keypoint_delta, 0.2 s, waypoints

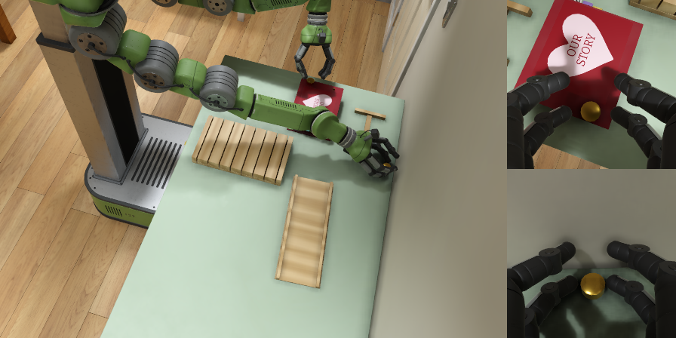R 473 1192 755, 87 42 -25, -28 0 -96, 28, tips 19 -22 146, 18 22 146, -18 22 146, -18 -22 146. L 248 1113 1029, 2 83 -56, -100 0 -5, 40, tips 18 28 147, 18 -28 147, -18 -27 146, -18 28 147. Base. Camera 1219, 5 85 52, 100 -6 0

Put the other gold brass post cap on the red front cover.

R500500500498499494502499507t500504500i500496500m500497500r500504500 L500500500505500500496500500t500500500i500500500m500500500r500500500 B500500500
